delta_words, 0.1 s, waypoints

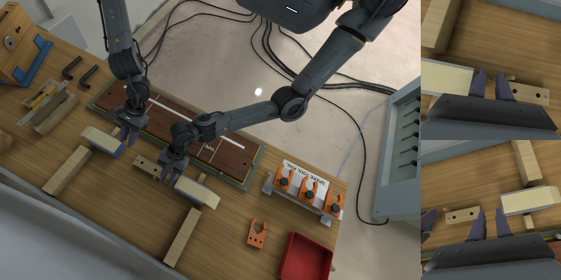R -219 727 315, -28 82 -50, -87 0 49, 24. L -71 780 185, -24 82 -52, -91 0 42, 24. Base. Camera 812, 10 90 41, 99 -11 0

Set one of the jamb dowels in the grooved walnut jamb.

R right 0 L down 3 tipaway 0 B500500500
